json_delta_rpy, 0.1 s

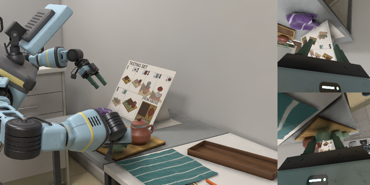R 510 -249 46, 17 77 -62, -98 20 -1, 52. L 524 383 133, 58 -42 -70, 59 81 0, 72. Base. Camera 308 -1588 579, 20 95 -24, 98 -21 0

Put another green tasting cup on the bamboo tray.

{"right": {"position": {"x": 0.0, "y": 0.4, "z": -2.8}, "grip": 0.63}}
